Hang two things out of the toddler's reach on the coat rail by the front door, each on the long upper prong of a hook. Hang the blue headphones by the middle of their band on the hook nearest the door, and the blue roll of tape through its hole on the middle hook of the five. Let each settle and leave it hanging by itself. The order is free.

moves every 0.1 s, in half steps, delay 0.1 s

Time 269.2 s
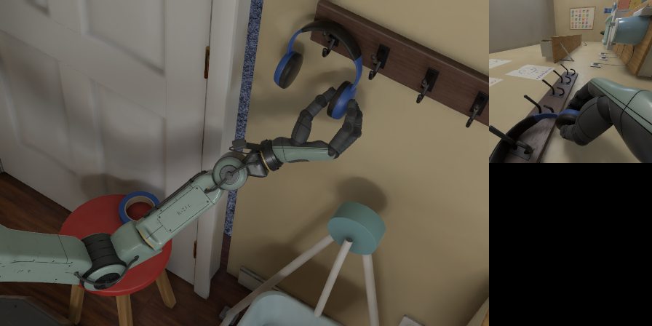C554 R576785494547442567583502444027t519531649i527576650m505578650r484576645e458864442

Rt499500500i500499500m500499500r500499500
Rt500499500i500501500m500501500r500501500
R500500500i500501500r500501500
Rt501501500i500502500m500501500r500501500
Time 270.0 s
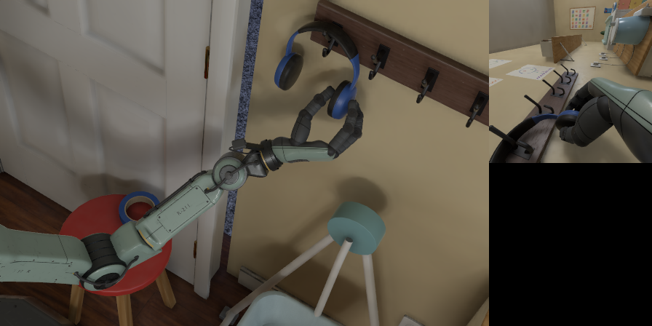C554 R575785494547442567583502444036t519526649i527581650m505583650r483581646e458864442

Rt501493500i500511500m500509500r500512500
Rt500496500
Rr500503500
hold
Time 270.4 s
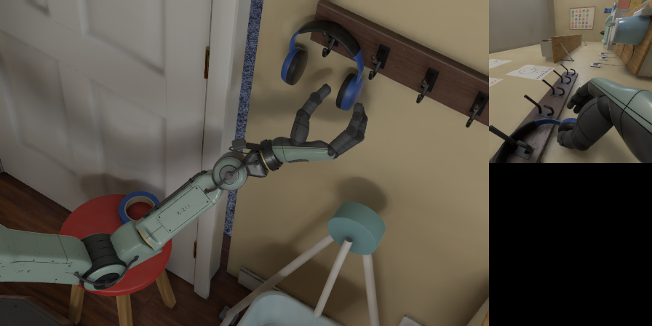C554 R575785494547442567583502444056t520518648i527593650m505593650r484595645e458864442

Ri500501500
R499500497
R495502491
R491504486
R486508480
R485510473
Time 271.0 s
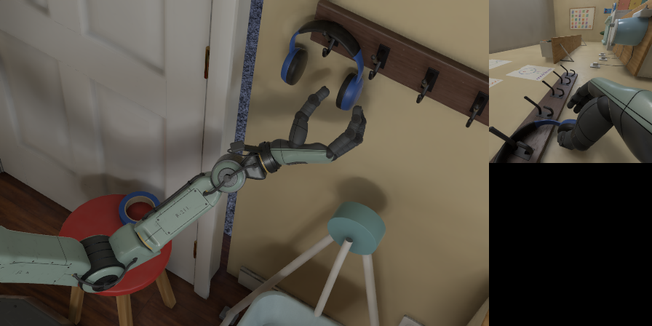C554 R574786492547442567583502444056t520518648i527594650m505594650r484594645e457865441

R481510467
R477510461
R471510454
R468510449
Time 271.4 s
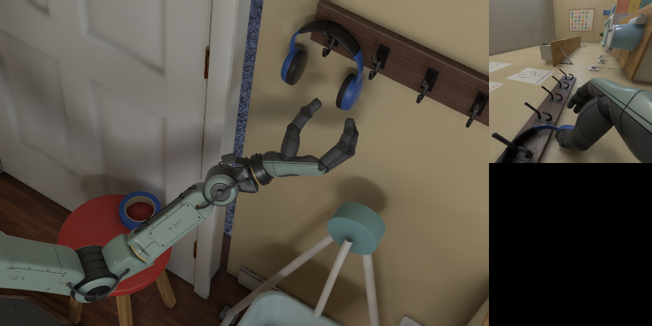C554 R570788485547442567583502444056t520518648i527594650m505594650r484594645e453870437

R468510445
R470508452
R476506463
R485504477
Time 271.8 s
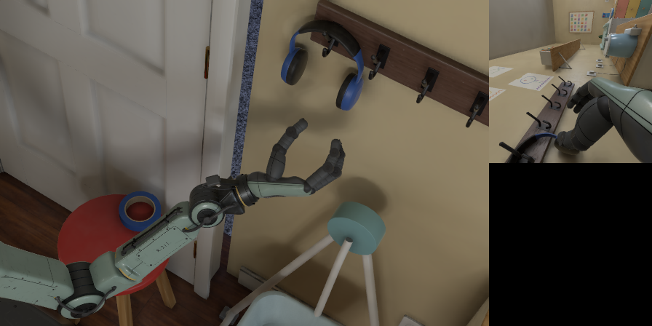C554 R563790474547443567583502444056t520518648i527594650m505594650r484594645e447876430

R495500490
hold
hold
hold
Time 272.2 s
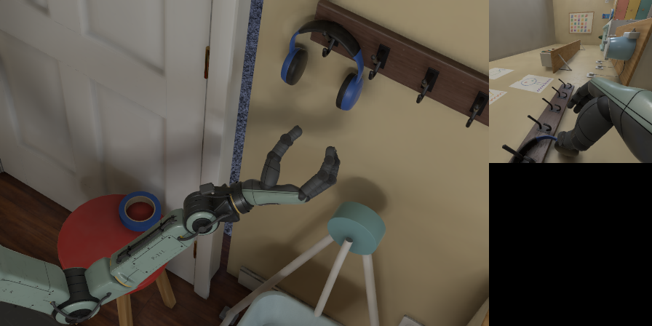C554 R561791471547442567583502444056t520518648i527594650m505594650r484594645e446878429

hold
hold
R500502500
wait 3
Ri500502500m500499500
Rt500493502i499509502m500489496r500493498
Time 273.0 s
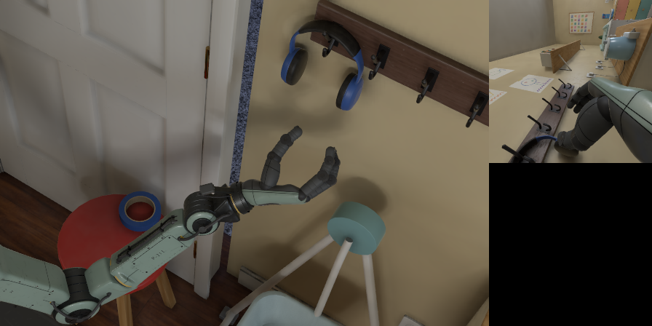C554 R561791471547442567583502444056t520518648i527594650m505594650r484594645e446878429

Rt500482501i496519501m501469476r501470484
Rt500474500i493526499m503461453r502457461
Rt500478498i494518498m503474452r502463445
Rt500485497i496512497m502489468r502484454
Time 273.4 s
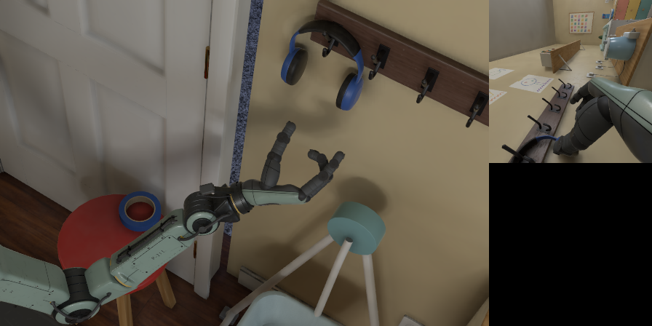C554 R561791471547442567583502444071t519497650i522618651m507557616r485557619e446878429

Rm500499485r501496473
Rm500498492
Ri500503499m500500495r500500496
hold
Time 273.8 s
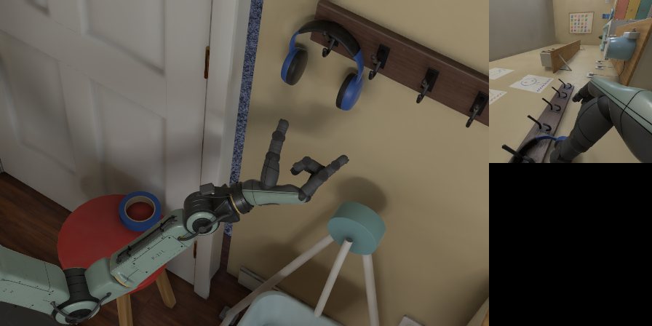C554 R561791471547442567583502444081t519487647i520622649m508553591r487548581e446878429

Rm500500499
hold
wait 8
R487516506497500501500t500509502i500496501
R473534513491502505500t500513501i500493501
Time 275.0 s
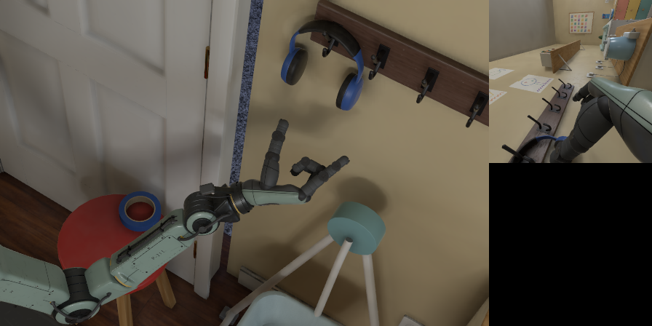C554 R561791471547442567583502444082t519487647i520624649m508552589r487549580e446878429

R460550519488504508500t500515501i500490501
R451560521487504510500t500513500i500492499
R444568523485502511500t500511500
R439572525482502512500t500511500i500495499
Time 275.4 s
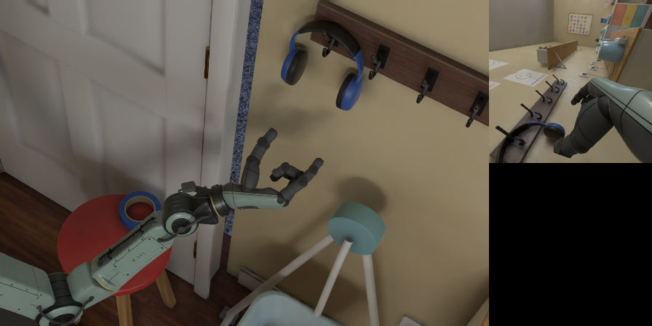C554 R552804475553452570581503441058t520504648i520611650m508552589r487549580e436883428

R436572526480502512500t500511500i500493500
R434572526480502514500t500510500i500490500
R435570524480502514500t500503500i500489500
R437570525478500513500t500502500i500489500
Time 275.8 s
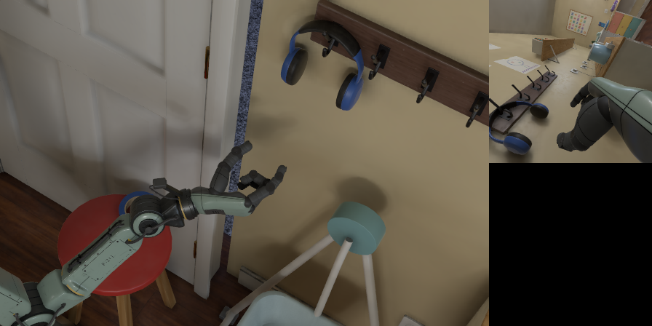C554 R538821481558469575579502439041t520517649i520602650m508552589r487549580e421890424

R437570525478498513500t500502500i500495500
R437570525478498513500t500499500i499500500
R437570525475498514500t500506500i500494500m500500499r500500498
R437570525474498516500t499500500i500499500m500500501r500500499
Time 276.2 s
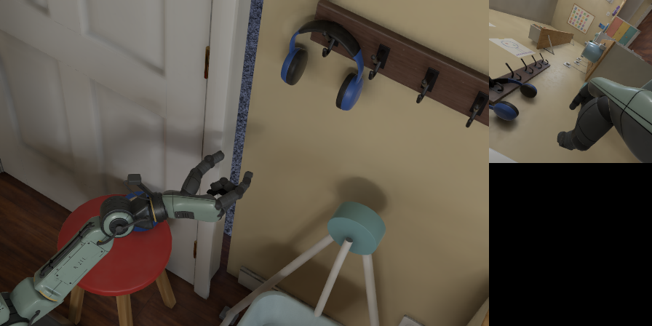C554 R524837487560488579579500439037t520518649i520595650m508552589r487549580e407894419

R437572525474496516500t500504500i500496500m501500500
R439572525475494514500t500499500i500501500m500500501r500500501
R439572525475494514500
R440572526473494513500
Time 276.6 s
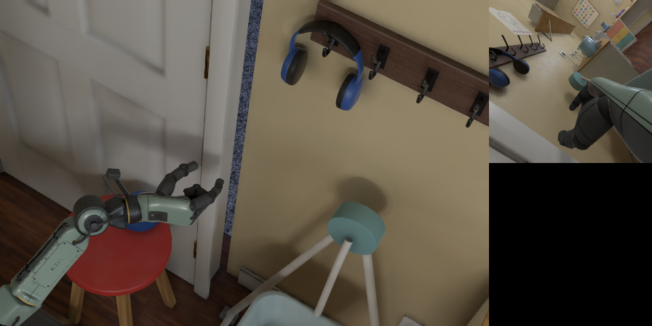C554 R510854492559510580581498441033t519520649i520592650m508552590r487549579e397895414

R442572529473492515500
R442572529473490515500
R440572528474490516500
R440574528473490515500
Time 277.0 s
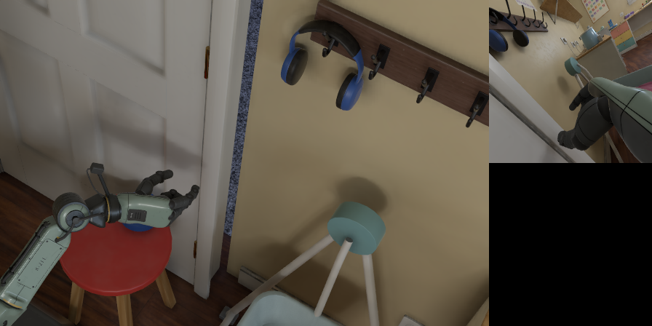C554 R496871498552533579584496446034t519519649i520593650m508552590r486549580e392895409

R441574530473488513500
R440574532473488513500
R440574532473488513500
R440574532473488513500
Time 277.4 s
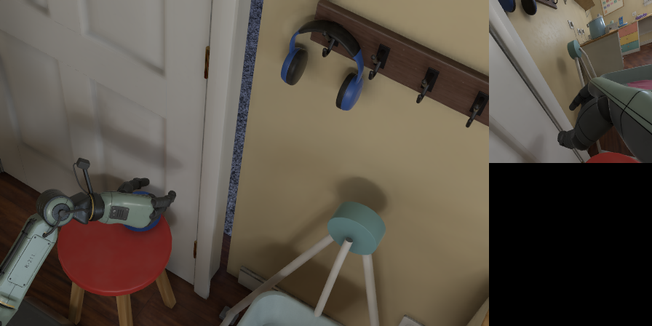C554 R482888505542553574588494454034t519519649i520593650m508552590r486549580e390895406

R438574532473486513500
R437572533471486512500
R438570532474486511500
R440570532475486509500
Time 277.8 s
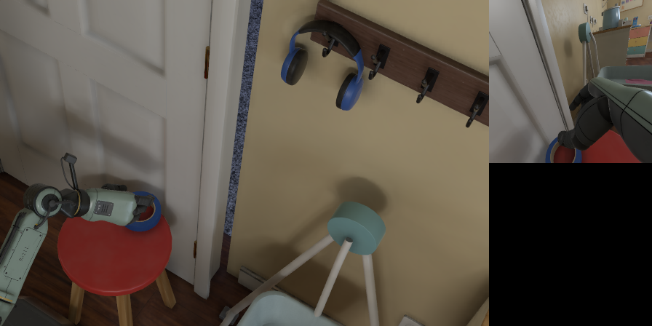C554 R468906512530570564593494464034t519519649i520593650m508552590r486549580e391895406

R452570530479490509500
R463570528484492509500
R478566524490494505500
R490562520495496502500
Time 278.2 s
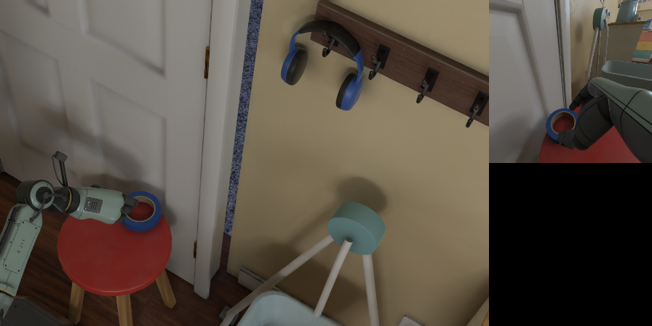C554 R458922518521581555596494471034t519519649i520593650m508552590r487549580e392895410

R499552514497498503500
R501540509499498502500
R500520504
R500506500
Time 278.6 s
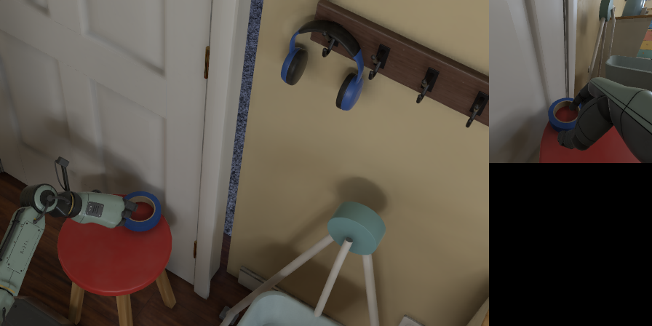C554 R457932521520582554596495473034t519519649i520593650m508552590r486549580e393895412

R500500500
hold
R500500500t500502500i500498500
R501506503t500501500i500499500
R500516504t500507499i500493499m500500498r500500499
R502524507t500501500i500499500m500500499r500499500
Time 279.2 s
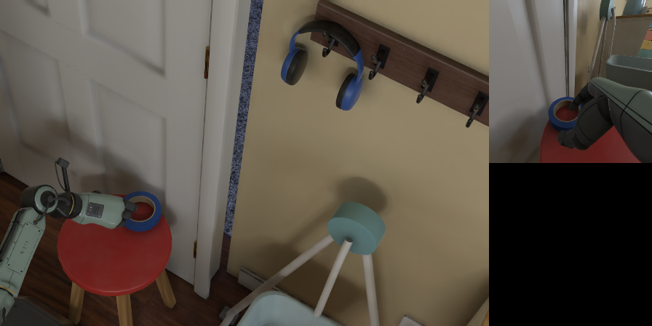C554 R457933521520582554596495473033t519520649i520592650m508552590r486549580e393895412

R503528510t500501500i500499500
R503528510t501509499i501491499m500500499r500500498
R502526507t500500501i499499500m500500501r500501500
R502518505t500504500i500496500
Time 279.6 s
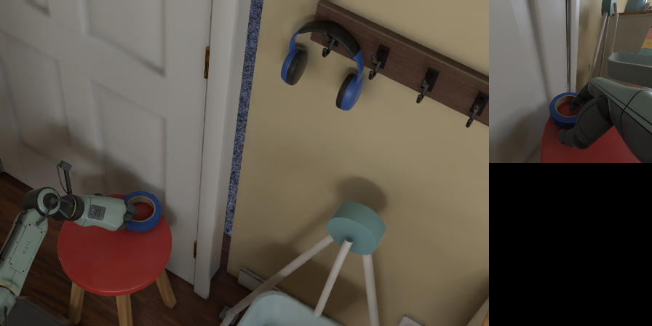C554 R458939523520582554596495473027t519524648i520588650m508552589r487548579e393895414

R501510503t499496501i499504501r500500501
R500506500t500498500
R500502500
Ri500501500
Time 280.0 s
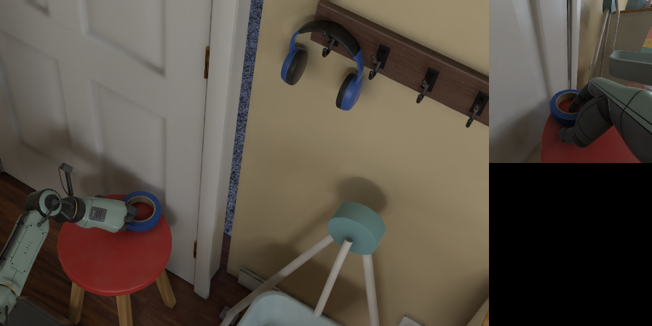C554 R458942524520582554596495473026t519525649i520588650m508552589r487549579e394895415

hold
Rt500503500i500497500
Rt500506500i500493500
Rt500509500i501490500
Rt500511500i501489500
Rt500511500i501489500
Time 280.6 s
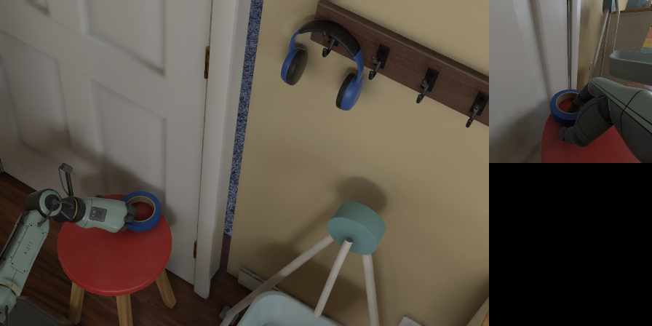C554 R458942524520582554596495473020t520529649i520583650m508552589r486549579e394895415

Rt500511500i500494500
Rt500503500i501494500
Rt500504500
Rt500502499i501495499
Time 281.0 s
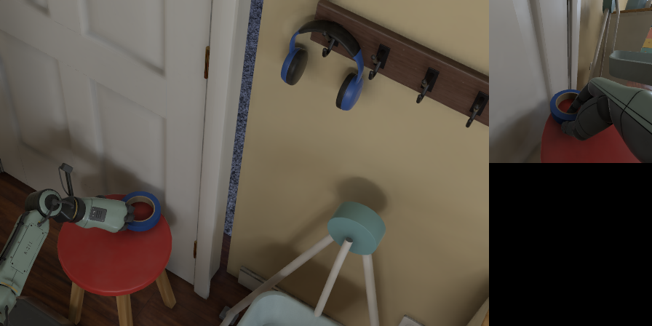C554 R458942524520582554596495473004t520540649i521573651m508552589r486549579e394895415

Rt501507497i501492497m500500497r500500497
Rt501510496i501489496m500500496
Rr500500496
Rt501511497m500500496r500500497
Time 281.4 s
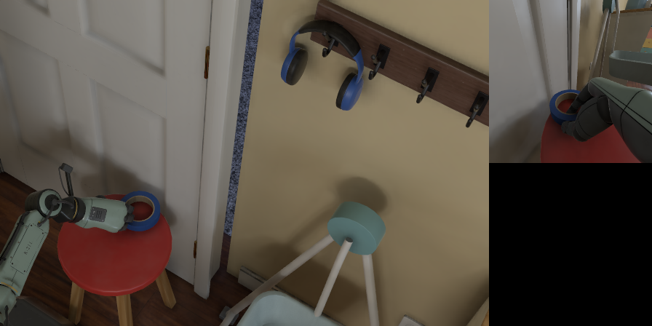C554 R458942524520582554596495473002t520540648i521571650m508552587r487549577e394895415

Rm500500496r500500497
Rm500500496r500500497
R500496500m500500496r500501497
R499486497
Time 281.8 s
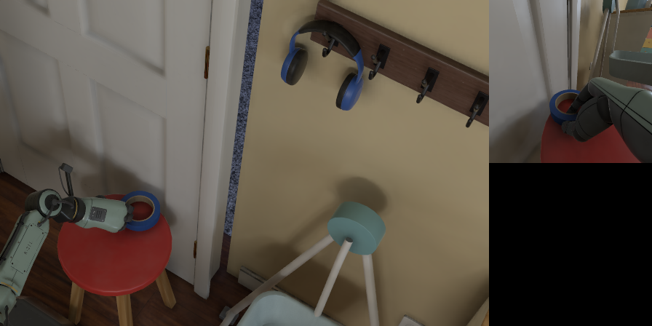C554 R458942524520582554596495473002t520540648i521570650m508553583r487549573e394895415

R497474492m500500496r500501497
R493460484
R493450480m500500497r500501497
R497444475499502497500m500501498
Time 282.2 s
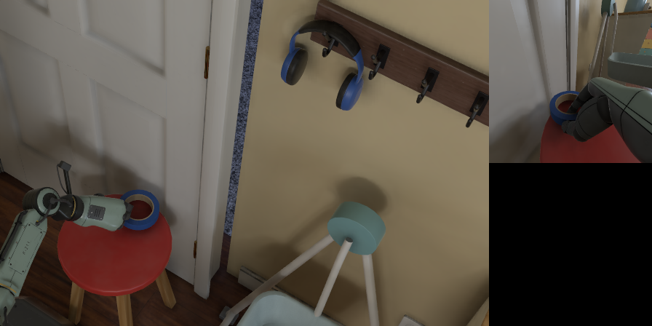C554 R457936522520582554596495473002t520541648i521571650m508553578r486550570e393895413

R504440469499506497500
R515438461501508498500m500501499r500501499
R527440453501512496500
R538442448502516494500
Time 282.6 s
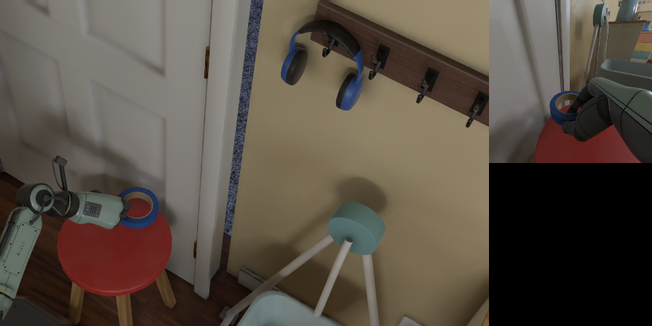C554 R458923515522581554595494469002t520541648i521571650m508554576r486551568e392895409

R546440447502520494500
R553436448504520495500
R554434450507520494500
R554432455507522492500
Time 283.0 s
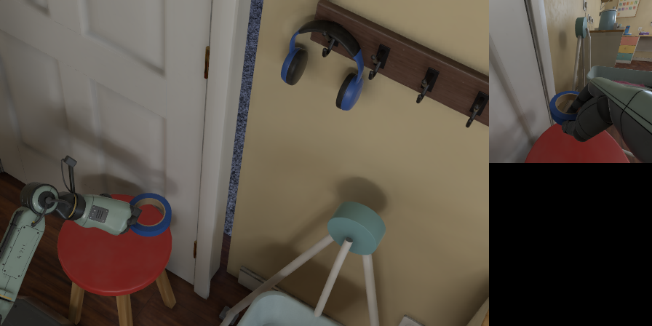C554 R468910503532579552590492457002t520541648i521571650m508554576r486551568e391895407

R557430460509520493500
R559428465510518495500
R560428468510518495500
R561426470513518494500
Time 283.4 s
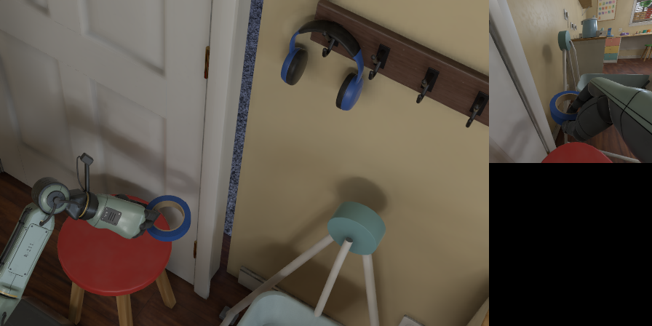C554 R481894494542574552583492444002t520541648i521571650m508554576r486551568e393895411

R560424472514516492500
R561424475514514492500
R563422475514512492500
R563422477512512492500
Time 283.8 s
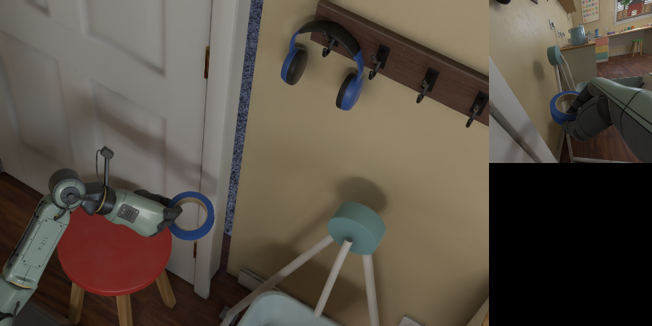C554 R495877488551567554575496434002t520541648i521571650m508554576r486551568e399894419

R562422479513510490500
R562422479514508491500
R563422477513508490500
R563420477513506490500
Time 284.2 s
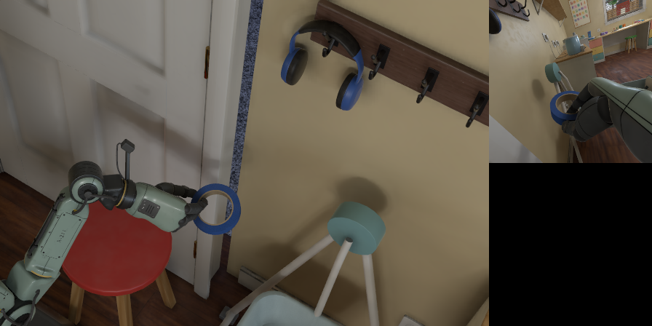C554 R509860483559558557570498429002t520541648i521571650m508554576r486551568e410892427

R562420479511504489500
R560418478511504489500
R558418478511504489500
R557418475510504487500
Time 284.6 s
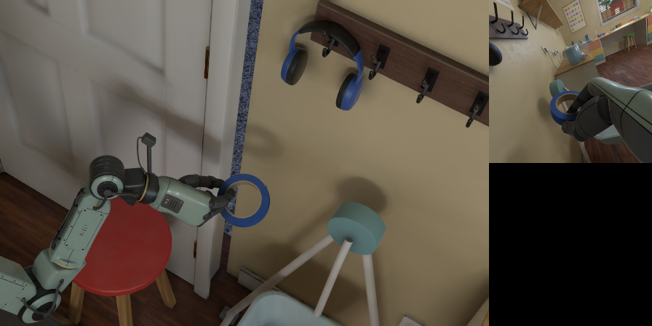C554 R523842478564549559568500426002t520541648i521571650m508554576r486551568e424887434

R556418477510502487500
R554418476509500488500
R553416476507500488500
R553414476507500488500
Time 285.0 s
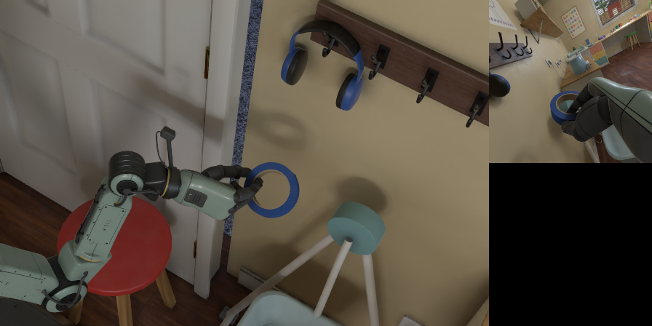C554 R536823473569539561567499426002t520541648i521571650m508554576r486551568e438880437

R551414475507498488500
R551414475507498488500
R548414476504498489500
R548412476504496489500
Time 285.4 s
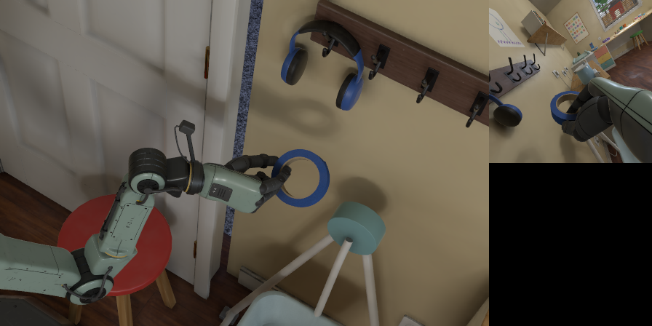C554 R548804467571529564568497426003t520541648i521571650m508554576r486551568e453870437

R548412476504494489500
R546412477504494489500
R545410479504494489500
R544410481506492491500
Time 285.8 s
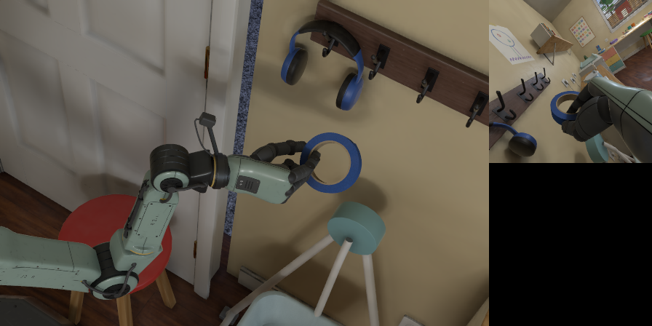C554 R559784462570522568570494429003t520541648i521571650m508554576r486551568e467858435

R546410481505490493500
R547412484504488495500
R547414489506486496500
R546420492505486498500
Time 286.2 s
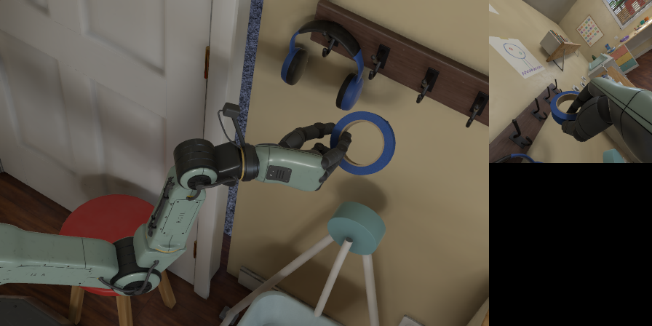C554 R569764459566517574575493435003t520541648i521571650m508554576r486551568e479842429

R543428495506486500500
R534440496506486500500
R524456499506488500500
R513478501
